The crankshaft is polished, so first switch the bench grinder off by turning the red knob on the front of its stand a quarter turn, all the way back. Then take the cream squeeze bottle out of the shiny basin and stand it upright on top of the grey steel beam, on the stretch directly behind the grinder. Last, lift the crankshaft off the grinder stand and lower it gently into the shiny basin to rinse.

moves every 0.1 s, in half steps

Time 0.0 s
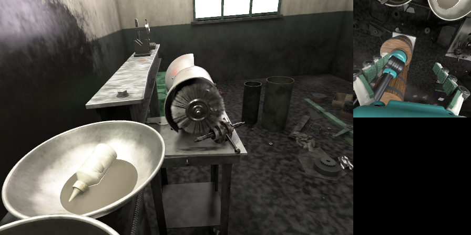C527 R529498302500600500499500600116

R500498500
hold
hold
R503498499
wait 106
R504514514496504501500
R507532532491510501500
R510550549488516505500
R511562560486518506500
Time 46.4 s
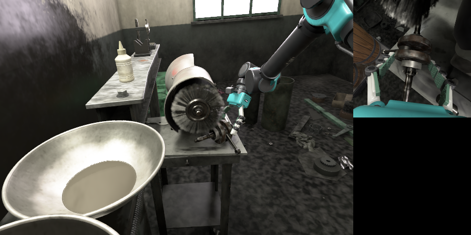C527 R540619437453578458456521587091

R506496500498504499500
R510494501498508499500
R516494501500512500500
R516494501500516500500
R518494502500520500500
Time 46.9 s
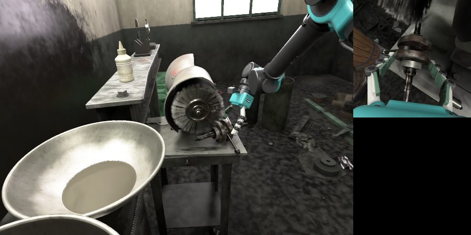C527 R542619437450578462464521591091

R518494502500522500500
R518494502500524500500
R518494502500524500500
R516494501500524500500
R516494501500524500500
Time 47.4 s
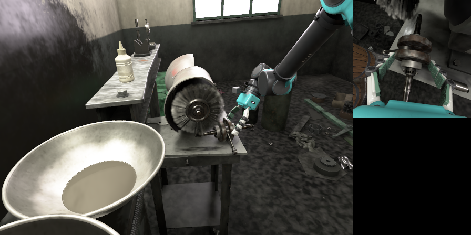C527 R545619438443577473484521596092

R515494498500524500500
R515494498500524500500
R513494498500524500500
R513494500500524500500
R513494500500524500500
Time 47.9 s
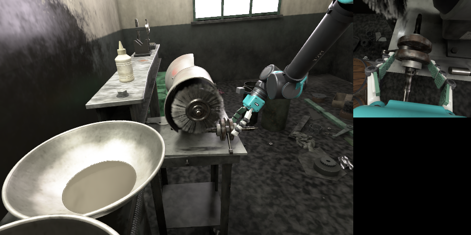C527 R547619438438577486506522597092

R513494500500524500500
R513494500502524501500
R511494497502524501500
R511494499500522500500
R509494499500520500500
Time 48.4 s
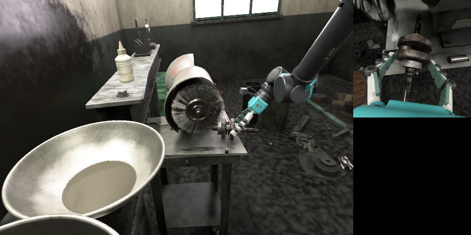C527 R549619437437577500526522594091

R509494499500516500500
R507494498500514500500
R506494500500512500500
R506494500500510500500
hold
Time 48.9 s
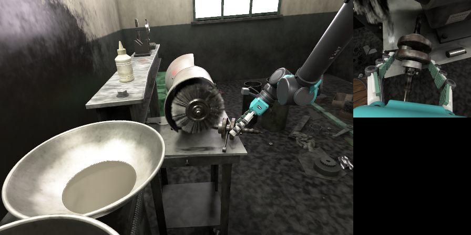C527 R550619437437577507537522590091

R504494499502504501500
hold
hold
hold
hold
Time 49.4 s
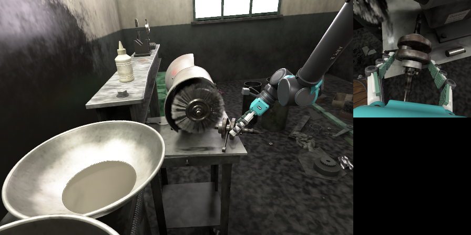C527 R550619437437577508538522590091

hold
hold
hold
R501496498500500500500
hold
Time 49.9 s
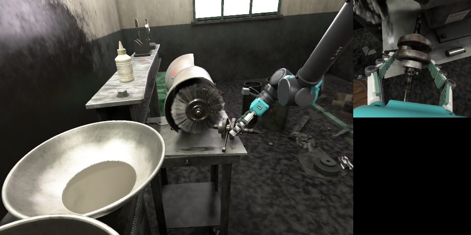C527 R550619437437577508538521590091

hold
hold
R501496498500500500510
R501496498500500500508
hold
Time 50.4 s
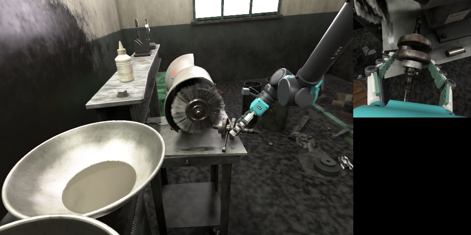C527 R550619437437577508538521590091

hold
hold
hold
hold
hold
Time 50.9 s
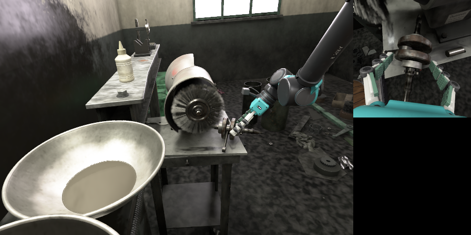C527 R550619437437577508538521590100

hold
R500496500495498494500
R497496501492496487500
R495496503488494479500
R491498503484492476500
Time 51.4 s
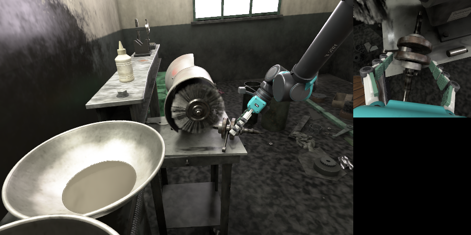C527 R549619437444583502537524590100

R489500503481490475500
R489500503481490473500
R491498503481492473500
R489496503482492476500
R491498503484492478500
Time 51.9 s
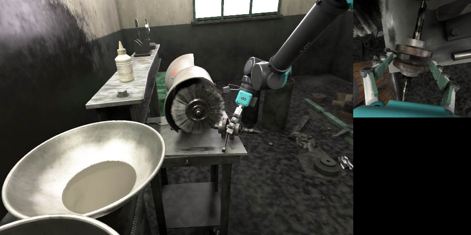C527 R546619439465592482536531588100

R493498502488492479500
R494498500490494484500
R496496499491496489500
R498498499
R498498499499500497500
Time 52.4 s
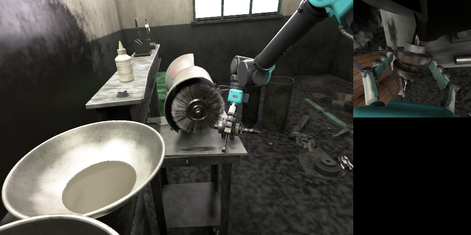C527 R545619439478594472536534587100

R501496498
hold
hold
hold
hold
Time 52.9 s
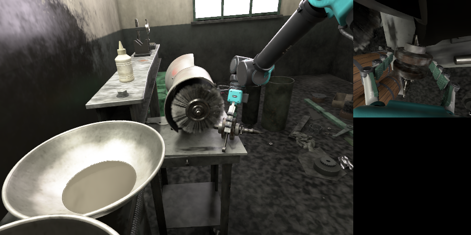C527 R545619439479594472537534587100

hold
hold
hold
hold
hold
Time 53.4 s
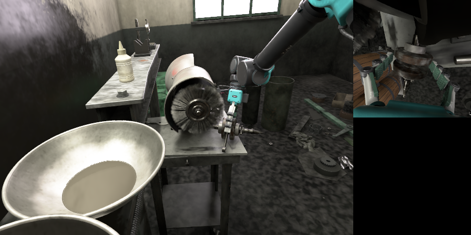C527 R545619439479594472537534587100

hold
hold
hold
hold
hold
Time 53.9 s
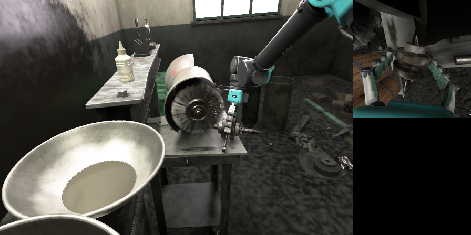C527 R545619439479594472537534587100

hold
hold
hold
hold
hold
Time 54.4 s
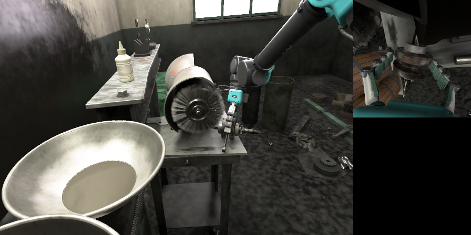C527 R545619439479594472537534587100

hold
hold
hold
hold
hold
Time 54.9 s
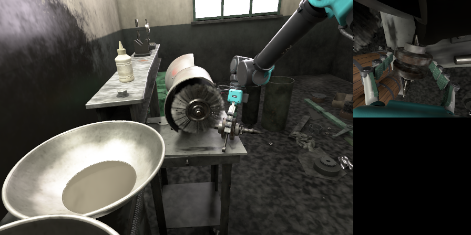C527 R545619439479594472537534587100

hold
hold
hold
hold
hold
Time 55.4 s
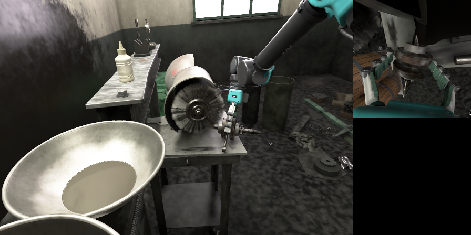C527 R545619439479594472537534587100

hold
R501496498500498500460
R499496497500498500460
R498496499500500500460
R500496500500500500500
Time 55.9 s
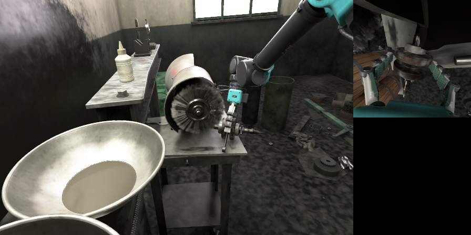C527 R544619439479594472536534587100

R501498498
R501498498500500500460
R501498496500500500490
R501498496500500500490
R501498496500500500490
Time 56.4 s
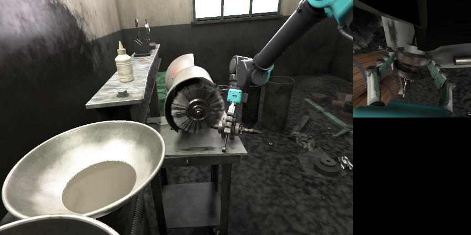C527 R544619439479594472536534587091

hold
hold
hold
R505490489
R510482480
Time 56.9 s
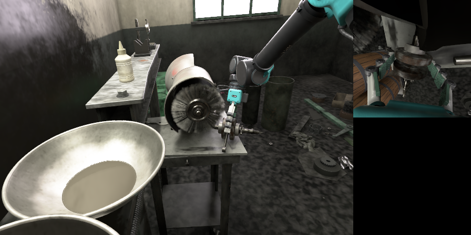C527 R545619439479594472536534587091

R520478462500498500500
R529476448502494501500
R537480430503488499500
R538472420504484499500
R529466406509478499500
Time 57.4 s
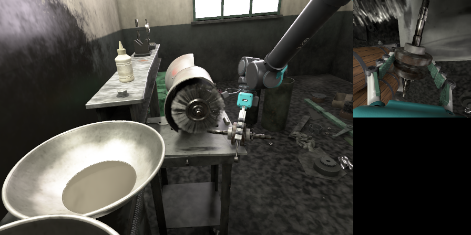C527 R552617424482595474529531590091

R513462397514476496500
R483446407516484495500
R454424425516496497500
R437410447513506498500
R429408459511512497500
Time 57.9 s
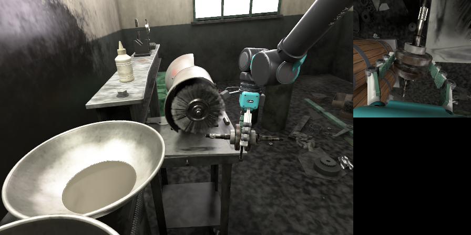C527 R545604402488598486522516596091

R426404468511516497500
R427402473511518499500
R426402477511518499500
R426402481511520497500
R424402482511520497500
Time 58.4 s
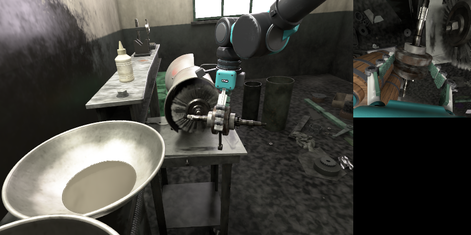C527 R525582395491600499538504592091

R424402482511520499500
R421404484509520497500
R421406484509520497500
R421412486509520497500
R424420487509520497500
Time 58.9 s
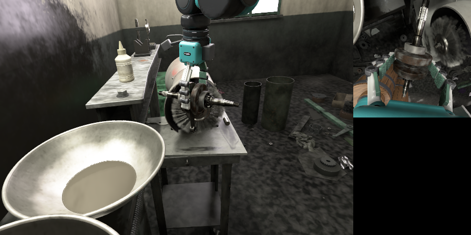C527 R506562391496600509553495584091

R429430486508516496500
R436442484508514496500
R443456480505512497500
R451468476505508497500
R462480475503504499500
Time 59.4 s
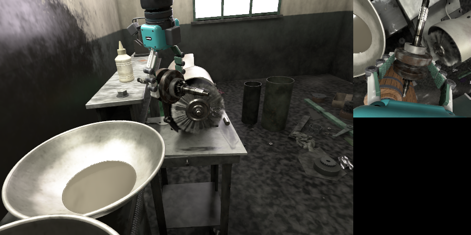C527 R488550388502599515565487575091

R474488475
R488490484
hold
hold
hold
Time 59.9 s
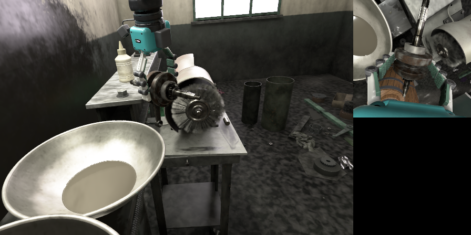C527 R483550384503599516565486574091

hold
hold
hold
hold
hold
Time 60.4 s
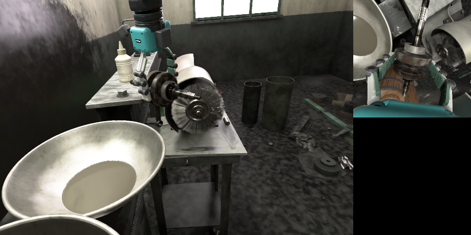C527 R483550384503599516565486575091

hold
hold
hold
hold
hold
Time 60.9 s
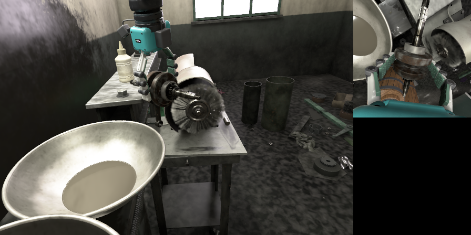C527 R483550384503599516565486575091

hold
hold
hold
R493488487
R484494478
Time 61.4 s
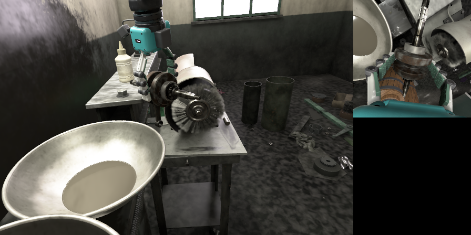C527 R482551384503599516565486574091

R477500468502500501500
R472500462
R466500456
R461502450
R457504444
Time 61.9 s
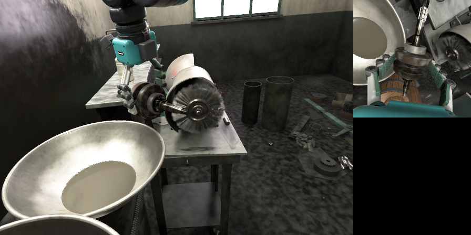C527 R474555374503599517565485574091

R455502444
R457506444
R458510447
R459518450
R462526453
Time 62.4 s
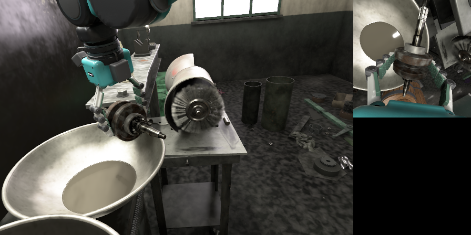C527 R463561361503599517565485574091

R468532456
R471532459
R470530461
R472524464
R475516467
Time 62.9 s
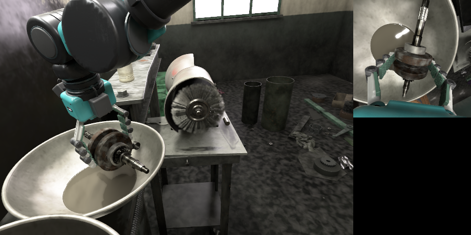C527 R452574350503599517565486574091

R477508468
R478502470
R481498473
R486494479
R490492484
